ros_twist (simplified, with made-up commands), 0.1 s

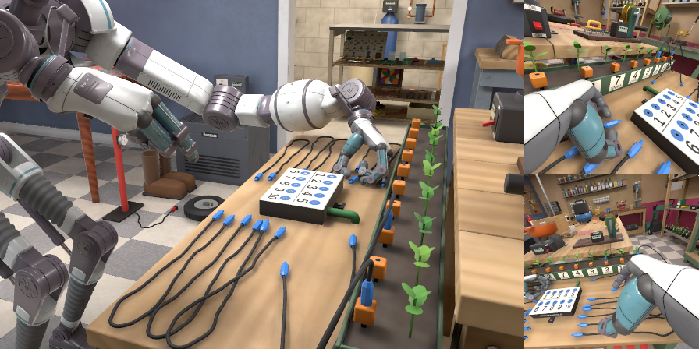R 703 -294 194, 17 62 -77, 97 -25 1, 50, tips 22 10 154, 21 106 154, 9 55 93. L 916 140 0, -26 -59 -77, -91 41 -1, 15, tips 25 -33 133, 26 -83 136, 9 -54 93. Base. Camera 1084 -857 409, -35 86 -37, 93 37 0

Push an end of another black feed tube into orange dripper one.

right_twist: {linear: {x: 0.000, y: 0.000, z: 0.000}, angular: {x: 0.00, y: 0.00, z: 0.00}}
right_gripper: {position: 0.050}
right_thumb: {thumb_x: 0.000, thumb_y: 0.000, thumb_z: 0.000}
right_index: {index_x: 0.000, index_y: 0.000, index_z: 0.000}
right_middle: {middle_x: 0.000, middle_y: 0.000, middle_z: 0.000}
left_twist: {linear: {x: 0.000, y: 0.000, z: 0.000}, angular: {x: 0.00, y: 0.00, z: 0.00}}
left_gripper: {position: 0.015}
left_thumb: {thumb_x: 0.000, thumb_y: 0.000, thumb_z: 0.000}
left_index: {index_x: 0.000, index_y: 0.000, index_z: 0.000}
left_middle: {middle_x: 0.000, middle_y: 0.000, middle_z: 0.000}
cmd_vel: {linear: {x: 0.000, y: 0.000}, angular: {z: 0.00}}
